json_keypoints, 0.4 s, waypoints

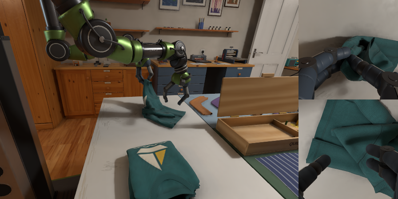R 608 -45 88, -22 8 -97, -92 32 24, 51, tips 0 -35 146, 12 34 147, -12 34 147. L 519 138 141, 15 -13 -98, 74 -64 20, 0, tips 0 5 142, 12 -5 144, -12 -12 146. Base. Camera 283 -655 362, 29 88 -37, 95 -30 3
{"right": {"points": [635.0, -54.4, 204.2, 640.7, -56.0, 79.1, 575.3, -33.0, 96.2], "thumb": [0.0, -34.7, 145.6], "index": [11.5, 33.5, 146.6], "middle": [-11.5, 33.8, 146.7]}, "left": {"points": [500.9, 153.8, 258.5, 526.6, 131.3, 143.1, 511.9, 144.2, 139.0], "thumb": [0.0, 5.3, 142.3], "index": [11.5, -5.3, 144.4], "middle": [-11.5, -12.2, 145.6]}, "base": [0.0, 0.0, 0.000]}

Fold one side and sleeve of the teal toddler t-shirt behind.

{"right": {"points": [632.2, -54.7, 199.0, 635.9, -55.5, 74.2, 571.5, -36.3, 91.4], "thumb": [0.0, -33.7, 145.6], "index": [11.5, 32.5, 146.6], "middle": [-11.5, 33.7, 146.8]}, "left": {"points": [500.8, 153.8, 258.6, 526.5, 131.2, 143.1, 511.8, 144.1, 139.1], "thumb": [0.0, -0.5, 139.7], "index": [11.5, -2.1, 142.3], "middle": [-11.5, -4.3, 142.6]}}
